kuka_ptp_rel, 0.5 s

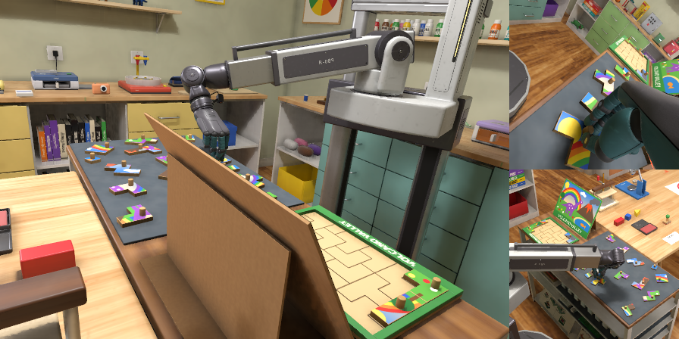R joints 43 77 107 31 -97 -123, 475 -275 32, -1 0 -100, 19 98 0, 6, tips 16 37 122, 24 60 122, 6 56 123, -9 31 78, -18 32 70. Torso joints 645. Base. Camera 1194 398 360, -76 -56 -34, -62 78 9

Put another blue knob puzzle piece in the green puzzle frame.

PTP_REL {A1 0.09, A2 1.26, A3 -2.4, A4 0.06, A5 -1.12, A6 0.58}
GRIP(0.3)
SET_thumb({thumb_x 0.0, thumb_y 6.5, thumb_z -1.8})
SET_index({index_x 0.1, index_y 2.5, index_z 0.3})
SET_middle({middle_x 0.0, middle_y -4.5, middle_z -0.3})
SET_ring({ring_x 0.0, ring_y -1.6, ring_z -2.7})
SET_little({little_x 0.2, little_y -1.5, little_z -4.8})
